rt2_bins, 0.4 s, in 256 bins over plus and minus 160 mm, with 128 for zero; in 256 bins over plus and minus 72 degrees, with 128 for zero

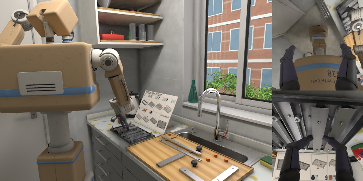R 430 -318 29, 20 -30 -93, 83 56 0, 23, tips 0 -20 145, 0 20 146. L 284 14 504, 0 0 -100, 0 -100 0, 126, tips 0 75 146, 0 -74 147. Base. Camera -894 -419 552, 99 1 -17, 0 -100 -4

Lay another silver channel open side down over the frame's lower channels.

0 128 128 126 128 128 128 237 128 128 128 128 128 128 128 128 128 128 128 128 0 128 128 128 128 128 128 128 128 128
